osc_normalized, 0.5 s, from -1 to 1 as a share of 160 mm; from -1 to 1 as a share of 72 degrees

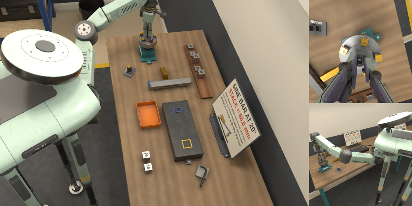R 764 249 169, 0 0 -100, 78 62 0, 13. Base. Camera -78 -749 1329, 40 43 -81, 78 -62 6

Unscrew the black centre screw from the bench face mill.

[-0.002, 0.002, 0.001, -0.004, -0.006, 0.817, 1.00, 0.000, 0.000, 0.000]
